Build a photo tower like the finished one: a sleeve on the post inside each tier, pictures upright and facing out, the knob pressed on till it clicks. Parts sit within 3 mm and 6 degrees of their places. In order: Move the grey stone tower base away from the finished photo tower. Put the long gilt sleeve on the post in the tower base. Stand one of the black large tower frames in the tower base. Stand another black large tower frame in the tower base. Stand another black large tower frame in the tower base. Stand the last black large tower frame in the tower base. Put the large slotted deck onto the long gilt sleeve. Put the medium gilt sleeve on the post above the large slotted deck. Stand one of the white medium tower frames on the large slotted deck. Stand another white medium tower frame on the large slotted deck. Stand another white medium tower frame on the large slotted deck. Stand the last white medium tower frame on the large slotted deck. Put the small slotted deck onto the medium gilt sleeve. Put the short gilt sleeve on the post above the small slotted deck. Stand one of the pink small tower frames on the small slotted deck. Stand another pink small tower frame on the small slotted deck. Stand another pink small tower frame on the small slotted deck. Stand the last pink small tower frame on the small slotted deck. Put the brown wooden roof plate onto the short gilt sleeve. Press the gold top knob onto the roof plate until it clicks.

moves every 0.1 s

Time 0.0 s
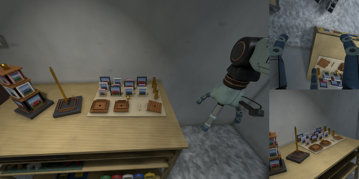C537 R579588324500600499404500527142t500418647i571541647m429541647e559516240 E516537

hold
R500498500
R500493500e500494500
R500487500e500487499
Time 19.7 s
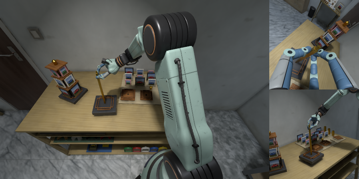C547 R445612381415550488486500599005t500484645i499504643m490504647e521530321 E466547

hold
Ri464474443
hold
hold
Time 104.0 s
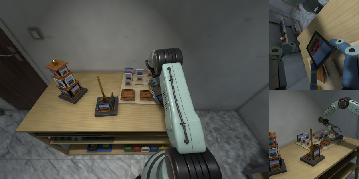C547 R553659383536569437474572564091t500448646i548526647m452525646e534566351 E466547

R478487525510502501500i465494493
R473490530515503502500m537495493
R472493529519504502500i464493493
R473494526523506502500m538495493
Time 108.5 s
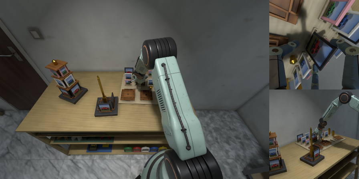C547 R513671432504586551507449585093t500448646i549527646m454532646e522552342 E466547

R500502499m543485489
R499502499i452495488m542484490
Rm542484490
R499502499m542484490
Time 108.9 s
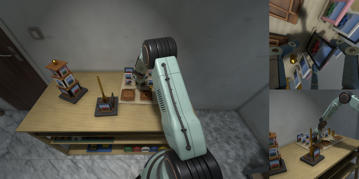C547 R513670431504586551507449586092t500448646i548527646m452530646e522552342 E466547

Rm542484490
hold
hold
R499502500m543485490
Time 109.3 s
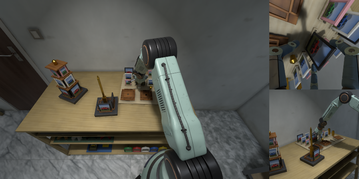C547 R512670431504586551507449586092t500448646i547527647m451528646e522552342 E466547

R499501500
R498501500
R497502499
R496502499
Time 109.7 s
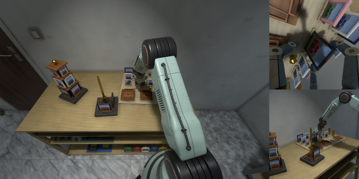C547 R511670431504586551507449586092t500448646i545529647m450525646e521552342 E466547

R496502500m545489490
R496503500i456492488
R496503499i456491488
R497503499m546491490
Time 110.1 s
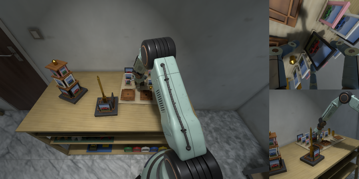C547 R510670432504586551508449586092t500448646i545530647m450524646e521552342 E466547

R498504499i457490488
R499505499m547492489
R500506499i457489488
R500507499m547493489
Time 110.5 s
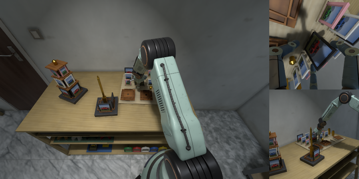C547 R510670432504586551508449585092t500448646i545530646m450525646e521552342 E466547

R500508499499500501500i458488489m548493489
Ri458487489m548493489
Rm548493489
Ri458486489
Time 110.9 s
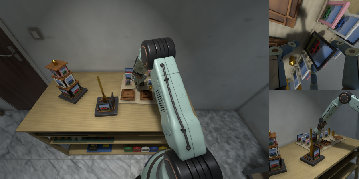C547 R510670432504586552508448585093t500448646i546531646m451527646e521552342 E466547

Ri458485489
hold
R499504498i458484489
R500502498m547492488
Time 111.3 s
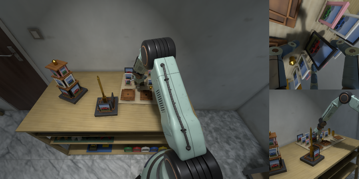C547 R510670432503586551509448585092t500448646i547528646m452528646e521552342 E466547

R500500498i458485489
R501498499m546492488
R501499500499500499500
R500499500499500498500
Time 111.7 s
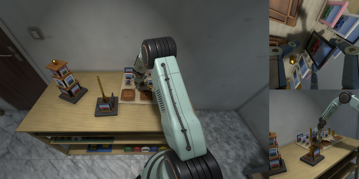C547 R511669432504586551508449586091t500448646i549524646m454528646e521552341 E466547

R499499500498500497500
R498498501498500496500i456491489
R499499501498500496500
Ri455492489
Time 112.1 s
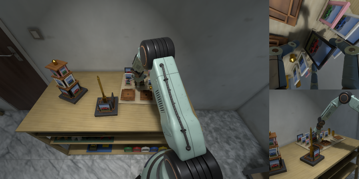C547 R510668432508587548506451587090t500448646i549523646m454528646e520552341 E466547

R500499500499500499500
Ri455493489
Rm544491489
Ri454494489
Ri454495489
R500499500
